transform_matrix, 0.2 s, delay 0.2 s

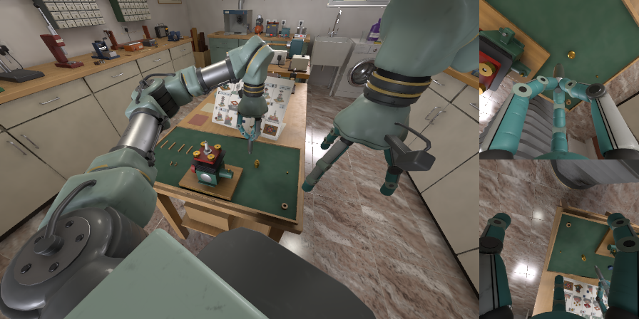R 383 -4 292, 0 0 -100, 0 100 0, 142, tips 0 -82 147, 71 41 147, -71 41 147. L 509 268 195, 0 0 -100, 100 -9 0, 5, tips 0 9 146, 10 -6 146, -9 -5 147. Base. Head 33 44. Camera 95 46 534, 60 39 -70, 55 -84 0
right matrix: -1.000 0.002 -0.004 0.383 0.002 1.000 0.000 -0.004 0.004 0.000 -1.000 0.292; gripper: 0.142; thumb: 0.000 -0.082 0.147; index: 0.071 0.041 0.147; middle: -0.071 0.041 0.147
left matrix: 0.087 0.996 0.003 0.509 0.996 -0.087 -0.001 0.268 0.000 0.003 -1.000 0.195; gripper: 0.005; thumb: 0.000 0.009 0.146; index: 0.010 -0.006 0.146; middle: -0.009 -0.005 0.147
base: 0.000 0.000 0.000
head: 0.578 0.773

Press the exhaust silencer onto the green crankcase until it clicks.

right matrix: -1.000 0.002 -0.004 0.383 0.002 1.000 -0.001 -0.004 0.004 -0.001 -1.000 0.292
left matrix: -0.181 0.984 0.000 0.464 0.984 0.181 0.002 0.358 0.002 0.000 -1.000 0.235; gripper: 0.000; thumb: 0.000 0.002 0.143; index: 0.001 -0.001 0.141; middle: 0.001 0.000 0.140
